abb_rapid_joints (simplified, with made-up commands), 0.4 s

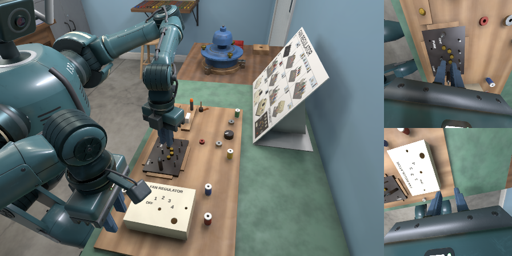R joints 126 60 -109 122 -69 91 -121, 362 -241 142, 0 0 -100, 0 -100 0, 30. L joints 110 24 -102 111 106 -79 -25, 376 38 82, -1 -2 -100, 95 -32 0, 13. Torso joints 244. Base. Camera 560 -424 548, -17 74 -65, 98 20 -3
T_ROB_R: MoveAbsJ [126.2,60.2,-109.2,122.0,-68.7,91.4,-120.9], v10, fine, tool0;
T_ROB_R: g_MoveTo 29.9;
T_ROB_L: MoveAbsJ [109.8,23.7,-101.7,110.8,106.3,-79.5,-25.1], v10, fine, tool0;
T_ROB_L: g_MoveTo 12.8;
Set_torso [243.8];
Set_base [0.0,0.0,0.0];

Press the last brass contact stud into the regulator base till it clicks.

T_ROB_L: MoveAbsJ [112.2,40.4,-100.2,124.2,106.6,-83.4,-47.6], v300, fine, tool0;
T_ROB_L: g_MoveTo 26.0;
Set_base [-0.2,0.0,0.0];
